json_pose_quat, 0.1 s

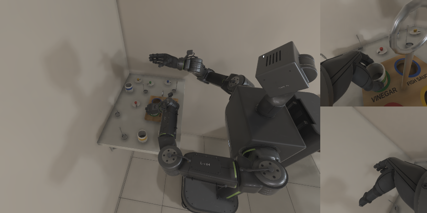R 506 -241 382, 80 60 9, 60 -80 -3, 81, tips 13 -10 103, 18 89 104, 3 90 105, -11 90 102, -24 88 86. L 511 -191 61, 5 -41 -91, -100 -4 -4, 48, tips 13 -10 105, 18 -70 105, 3 -70 105, -10 -65 102, -23 -66 91. Camera 387 398 804, 9 -64 -77, -99 -15 1
{"right": {"position": [0.506, -0.241, 0.382], "rotation": [0.244, -0.645, -0.202, -0.696], "gripper": 0.081, "thumb": [0.013, -0.010, 0.103], "index": [0.018, 0.089, 0.104], "middle": [0.003, 0.090, 0.105], "ring": [-0.011, 0.090, 0.102], "little": [-0.024, 0.088, 0.086]}, "left": {"position": [0.511, -0.191, 0.061], "rotation": [0.134, 0.702, -0.680, 0.167], "gripper": 0.048, "thumb": [0.013, -0.010, 0.105], "index": [0.018, -0.070, 0.105], "middle": [0.003, -0.070, 0.105], "ring": [-0.010, -0.065, 0.102], "little": [-0.023, -0.066, 0.091]}}

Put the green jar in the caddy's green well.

{"right": {"rotation": [0.243, -0.644, -0.202, -0.696]}, "left": {"position": [0.511, -0.191, 0.055], "gripper": 0.033, "thumb": [0.013, -0.025, 0.102], "index": [0.016, -0.061, 0.105], "middle": [0.003, -0.063, 0.105]}}
